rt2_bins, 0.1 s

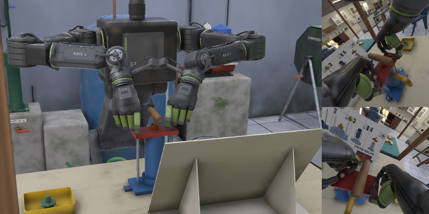R 530 -167 178, 2 19 -98, 97 -25 -3, 13, tips 18 27 107, 17 66 107, 7 44 68, -10 40 60, -22 41 54. L 534 -68 180, -2 -20 -98, -78 61 -11, 10, tips 18 -29 106, 18 -66 108, 7 -43 69, -10 -41 60, -22 -40 54. Base. Camera 1591 -519 612, -89 35 -30, 36 93 1

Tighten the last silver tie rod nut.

0 128 128 128 127 122 161 226 128 128 128 128 128 128 128 128 129 128 128 130 128 128 129 128 128 128 128 134 159 228 128 128 128 128 128 128 128 128 129 128 128 130 128 129 130 128 128 128
